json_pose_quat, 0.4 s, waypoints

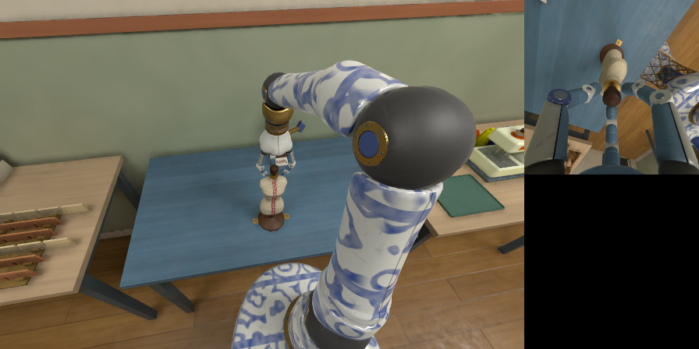R 462 33 307, 0 0 -100, -100 4 0, 34, tips 0 -25 147, 22 13 147, -22 13 147. Base. Camera 17 139 803, 65 -10 -76, -15 -99 0
{"arm": {"position": [0.462, 0.033, 0.307], "rotation": [0.000, -0.694, 0.720, -0.001], "gripper": 0.034, "thumb": [0.000, -0.025, 0.147], "index": [0.022, 0.013, 0.147], "middle": [-0.022, 0.013, 0.147]}, "base": [0.000, 0.000, 0.000]}

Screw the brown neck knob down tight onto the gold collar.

{"arm": {"rotation": [0.000, -0.681, 0.732, -0.001], "gripper": 0.024, "thumb": [0.000, -0.020, 0.147], "index": [0.017, 0.010, 0.147], "middle": [-0.018, 0.010, 0.147]}}
